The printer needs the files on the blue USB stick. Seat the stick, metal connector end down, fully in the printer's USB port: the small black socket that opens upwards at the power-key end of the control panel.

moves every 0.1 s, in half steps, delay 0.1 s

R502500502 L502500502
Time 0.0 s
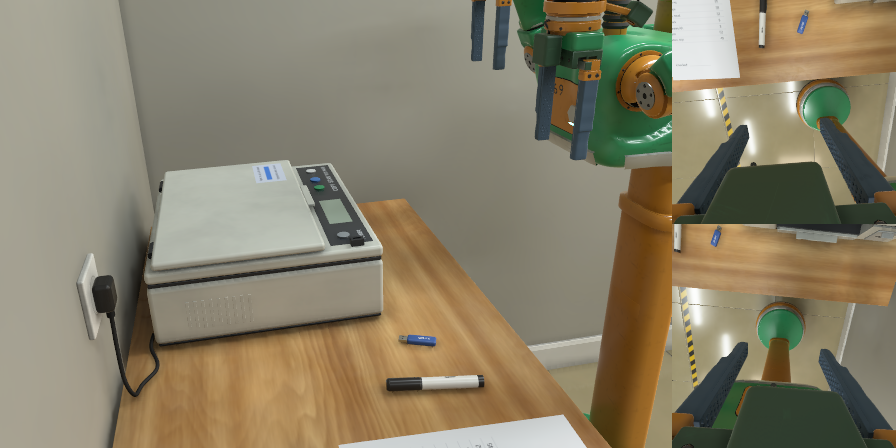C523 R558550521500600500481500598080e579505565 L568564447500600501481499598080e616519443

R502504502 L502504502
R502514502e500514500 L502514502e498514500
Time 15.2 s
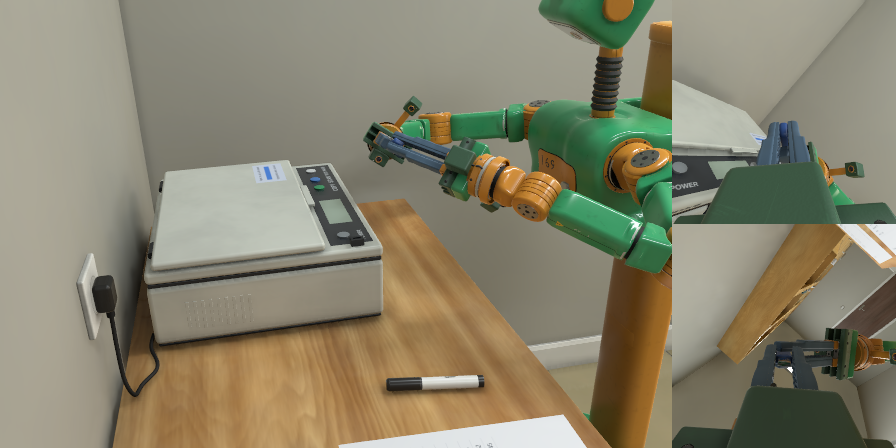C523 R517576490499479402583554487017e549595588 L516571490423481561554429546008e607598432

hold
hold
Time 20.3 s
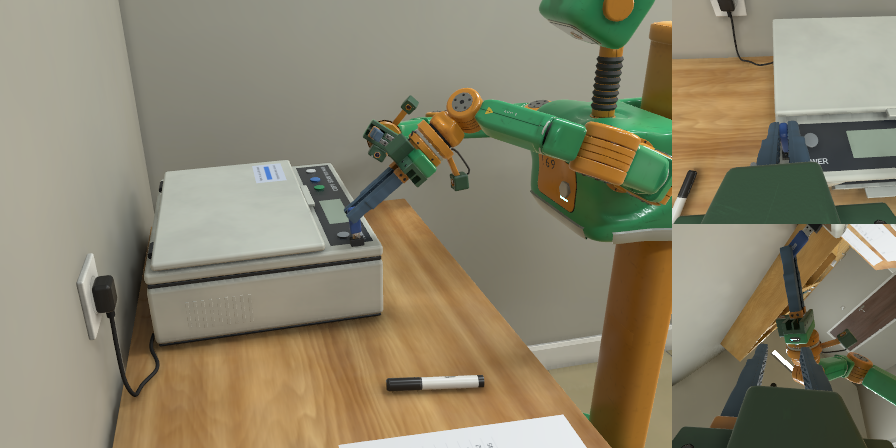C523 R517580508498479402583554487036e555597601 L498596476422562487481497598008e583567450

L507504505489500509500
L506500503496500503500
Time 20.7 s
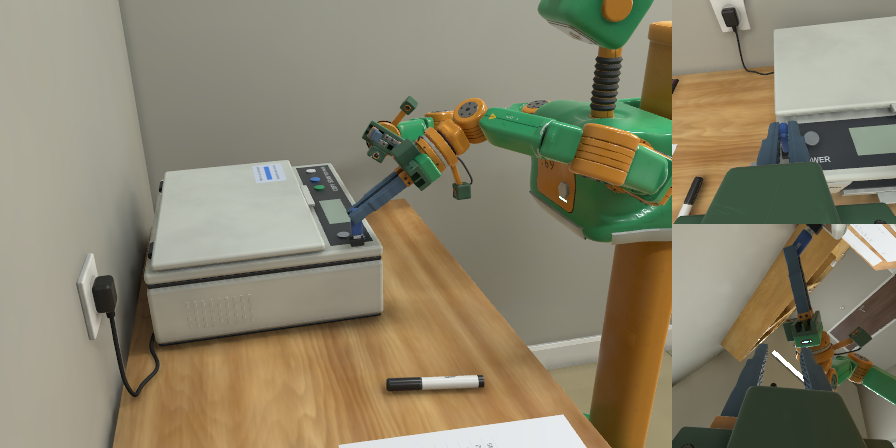C523 R517580507498479402583554487036e555597601 L499597476419556482481503598008e584567450

L502504500
L502508500
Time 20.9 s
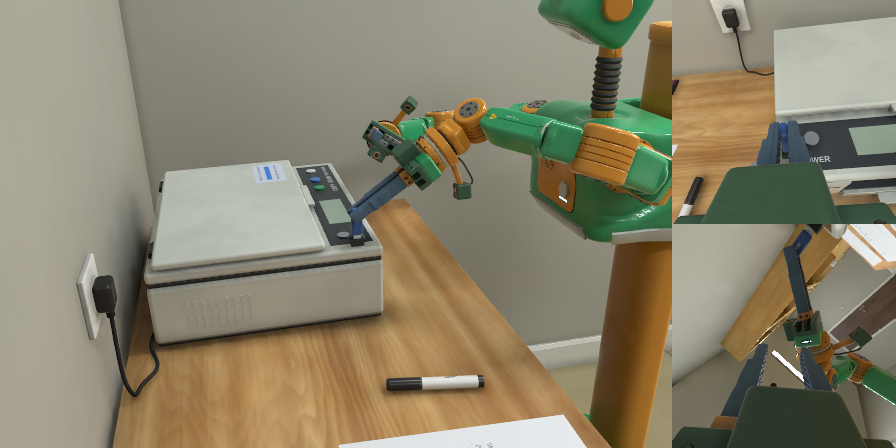C523 R517580507498479402583554487036e555597601 L499597476419556482481503598008e584567450

L502508500
L502508500
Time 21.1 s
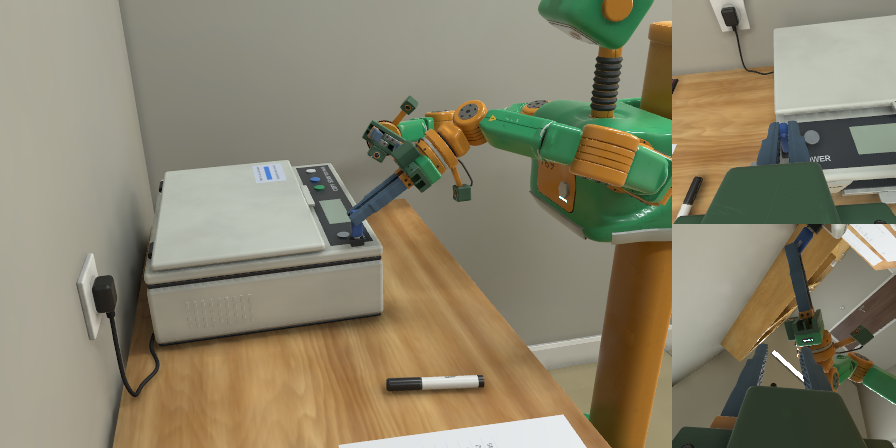C523 R517580507498479402583554487036e555597601 L499598476419556482481503598008e584568450

L502508500
L502510500
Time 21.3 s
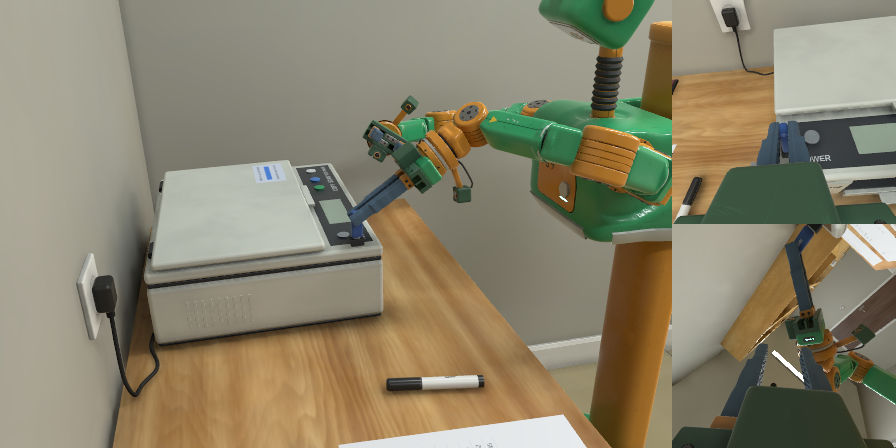C523 R517580507498479402583554487036e555597601 L499598476418555482481503598008e583568449

hold
hold
L502506500500500496524
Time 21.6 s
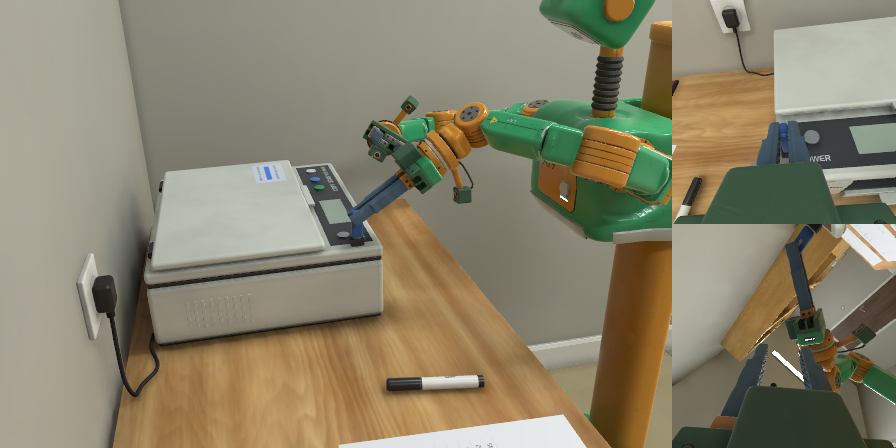C523 R517580507498479402583554487036e555597601 L499598477418554482481504598008e583568449

L504500500
R502500498 L514486504
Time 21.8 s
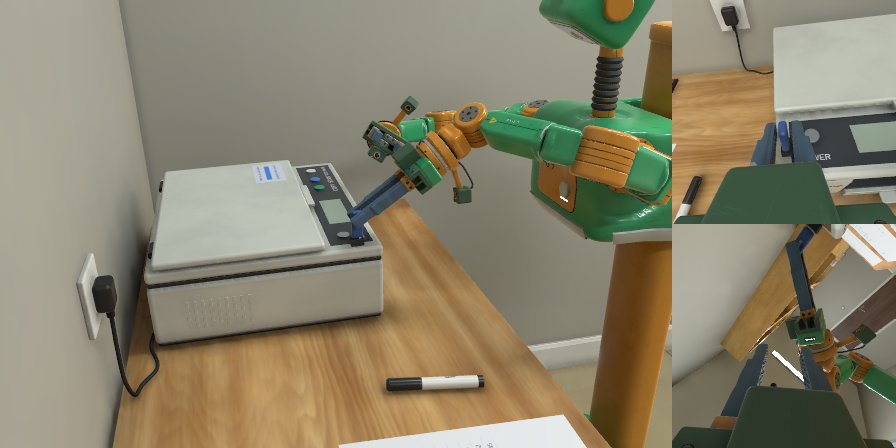C523 R516580507498479402583554487036e555597601 L499599477419556482481504598032e583568450

L528472505
L545458510
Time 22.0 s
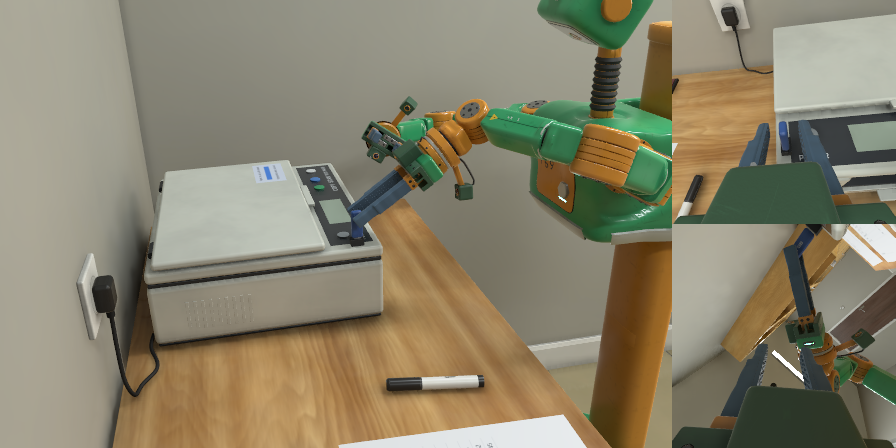C523 R516580507498479402583554487036e555597601 L502596477419556482481504598032e585566449

L555448511
L557446513
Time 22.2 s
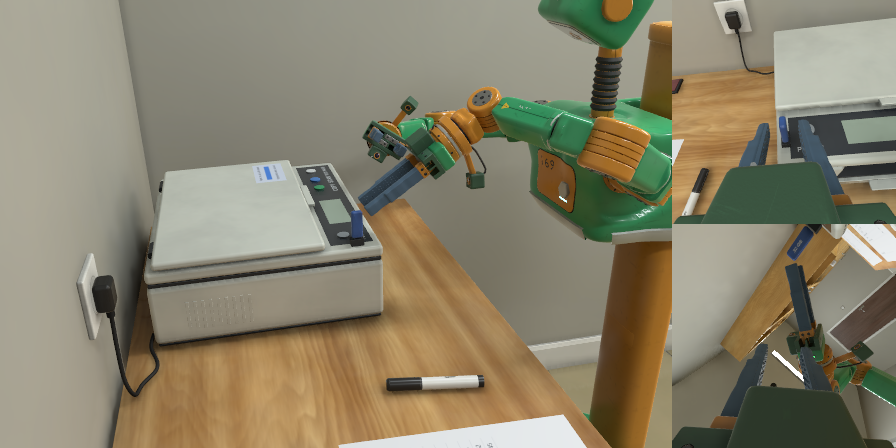C523 R517580507498479402583554487036e555597601 L507590478419556482481504598032e588564448

L553450513500502500500
L541462509e522478501
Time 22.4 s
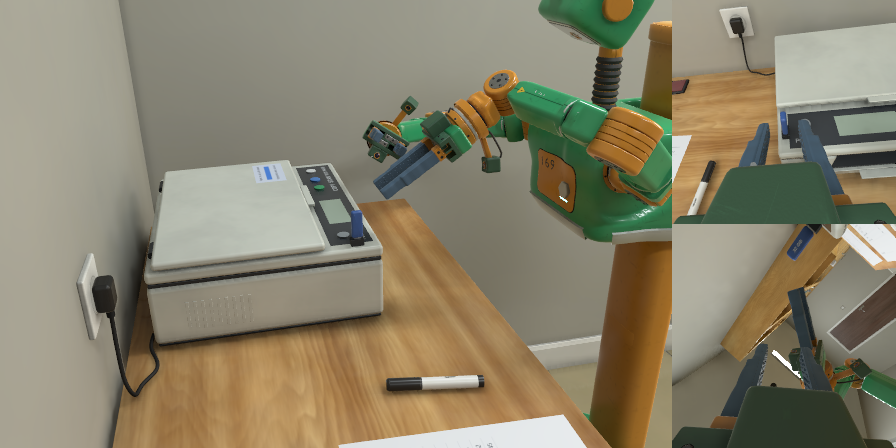C523 R517580507498479402583554487036e555597601 L513585480419556483482504598032e590561448

L528474505
L514488502
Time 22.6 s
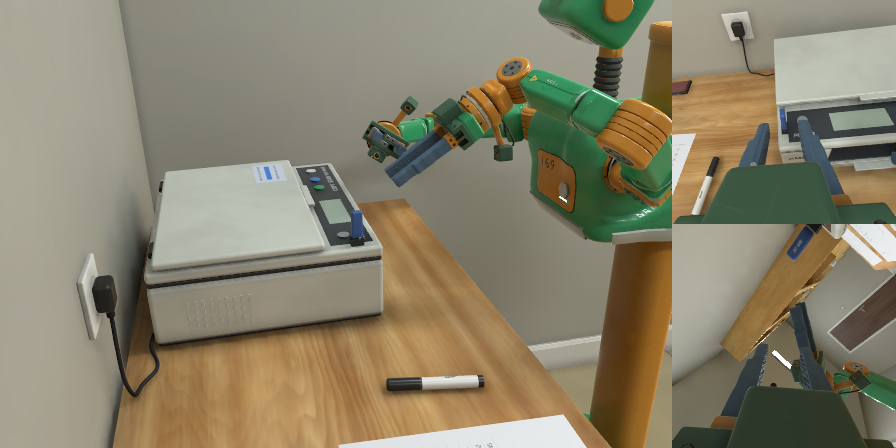C523 R517580507498479402583554487036e555597601 L516582480419556483482504598032e592559448

hold
hold
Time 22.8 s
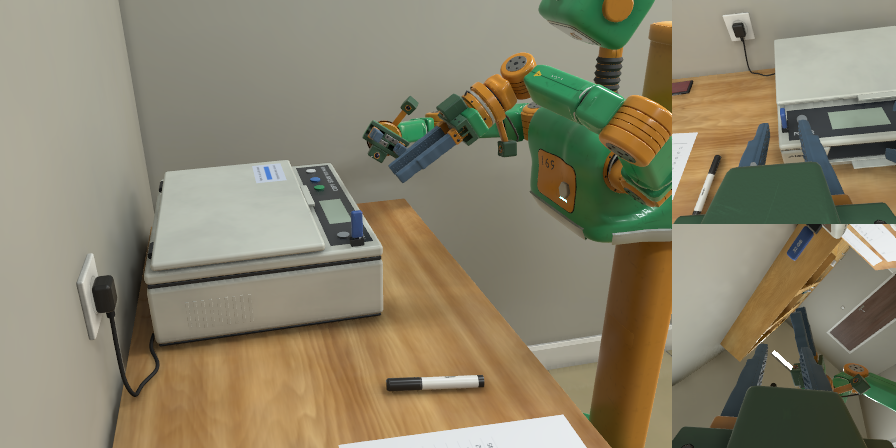C523 R517580507498479402583554487036e555597601 L517582480419556483482504598032e593559448

hold
hold
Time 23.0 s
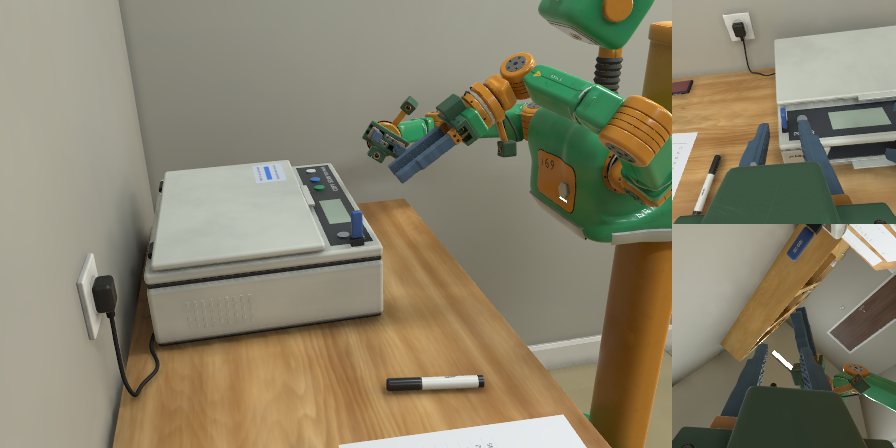C523 R517580507498479402583554487036e555597601 L516582480419556483482504598032e593559448

hold
hold
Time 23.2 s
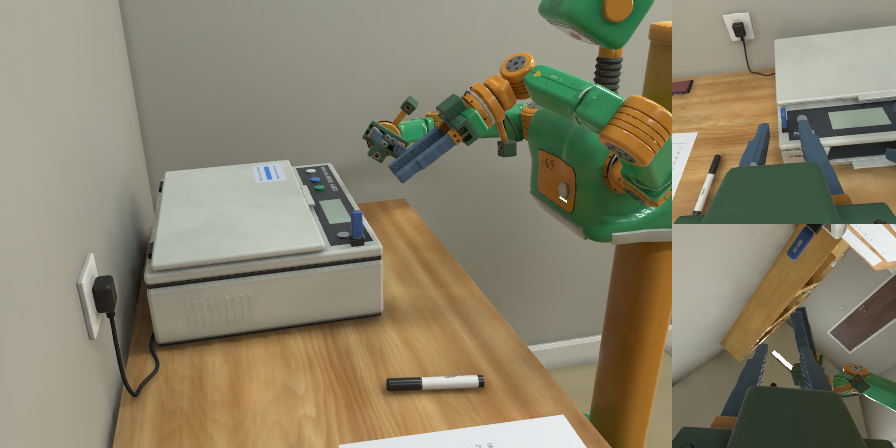C523 R517580507498479402583554487036e555597601 L517582480419556483482504598032e593559448

hold
hold
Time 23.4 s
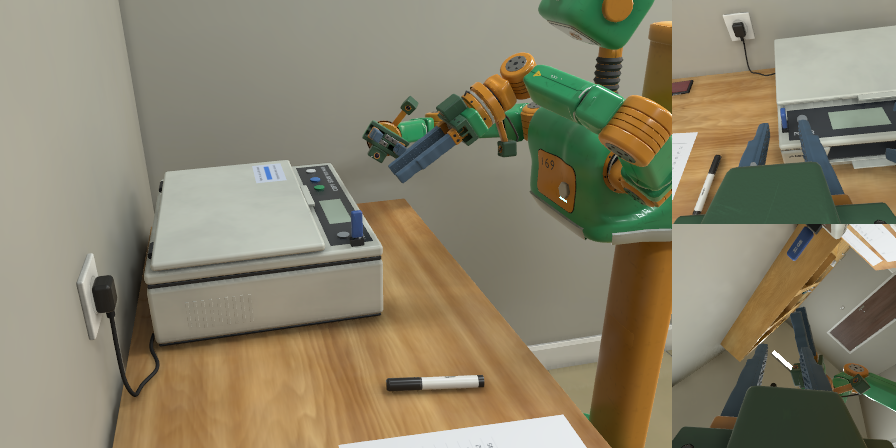C523 R517580507498479402583554487036e555597601 L516582480419556483482504598032e593559448

hold
hold
